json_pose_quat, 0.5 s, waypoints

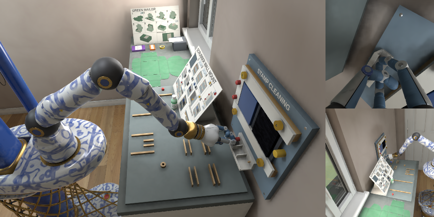R 773 -38 125, 91 -1 -42, 42 0 91, 12, tips 0 27 100, 7 2 146, -7 2 146. Base. Camera 470 -552 801, 3 74 -67, 100 -8 -4
{"arm": {"position": [0.773, -0.038, 0.125], "rotation": [0.383, 0.597, 0.595, 0.378], "gripper": 0.012, "thumb": [0.000, 0.027, 0.100], "index": [0.007, 0.002, 0.146], "middle": [-0.007, 0.002, 0.146]}, "base": [0.000, 0.000, 0.000]}

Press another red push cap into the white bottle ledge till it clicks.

{"arm": {"position": [0.784, -0.037, 0.125], "thumb": [0.000, 0.028, 0.100], "index": [0.002, 0.006, 0.145], "middle": [-0.002, 0.007, 0.146]}}
